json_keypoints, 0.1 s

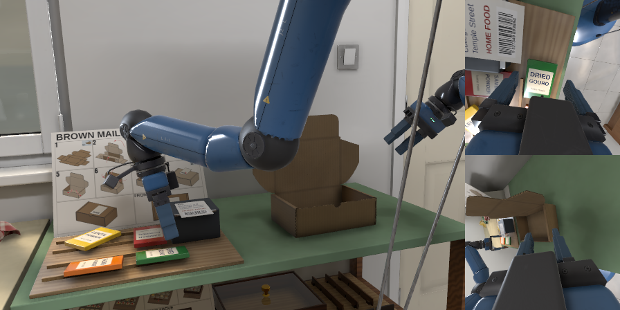R 477 -197 203, 40 60 -69, 3 -77 -64, 40. L 401 436 81, -11 -20 -97, -99 2 11, 94. Base. Camera -428 517 376, 95 -27 -17, -28 -96 -4
{"right": {"points": [428.4, -268.5, 286.5, 476.0, -173.9, 222.5, 477.9, -220.1, 183.9]}, "left": {"points": [414.1, 459.8, 197.6, 344.0, 436.9, 87.1, 457.3, 434.2, 74.6]}, "base": [0.0, 0.0, 0.000]}

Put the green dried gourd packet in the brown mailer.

{"right": {"points": [428.8, -268.3, 286.4, 476.3, -173.7, 222.3, 478.2, -219.9, 183.7]}, "left": {"points": [426.9, 459.1, 166.7, 352.4, 436.0, 61.3, 456.5, 433.5, 41.5]}}
